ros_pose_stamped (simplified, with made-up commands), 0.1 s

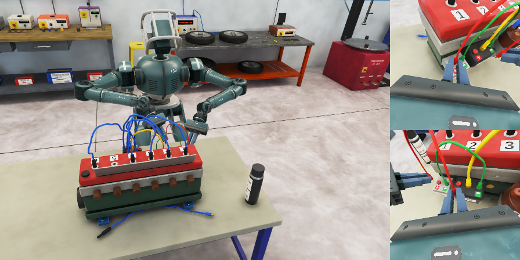R 549 -76 206, 72 35 -59, 43 -90 -1, 9. L 590 41 182, 64 -51 -57, -62 -78 0, 9. Base. Camera 1606 -260 954, -80 25 -54, 27 96 5
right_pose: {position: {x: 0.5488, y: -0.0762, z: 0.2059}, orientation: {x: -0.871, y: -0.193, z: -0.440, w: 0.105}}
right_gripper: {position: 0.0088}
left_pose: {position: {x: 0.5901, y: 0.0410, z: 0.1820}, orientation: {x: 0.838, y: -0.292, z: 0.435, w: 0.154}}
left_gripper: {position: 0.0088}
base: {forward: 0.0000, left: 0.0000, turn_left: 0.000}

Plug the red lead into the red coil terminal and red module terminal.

right_pose: {position: {x: 0.5857, y: -0.0652, z: 0.1950}, orientation: {x: -0.869, y: -0.176, z: -0.451, w: 0.098}}
right_gripper: {position: 0.0000}
left_pose: {position: {x: 0.5983, y: 0.0355, z: 0.1769}, orientation: {x: 0.839, y: -0.287, z: 0.437, w: 0.152}}
left_gripper: {position: 0.0000}
base: {forward: 0.0000, left: -0.0001, turn_left: 0.000}
